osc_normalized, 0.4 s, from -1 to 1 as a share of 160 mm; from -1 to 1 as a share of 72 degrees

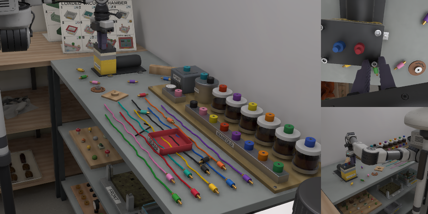R 687 193 141, 0 0 -100, 18 -98 0, 16. Base. Camera -174 -1436 680, 54 73 -41, 82 -58 5

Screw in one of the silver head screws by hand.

[0.000, 0.000, 0.000, 0.000, 0.001, 0.662, 0.71, 0.000, 0.000, 0.000]
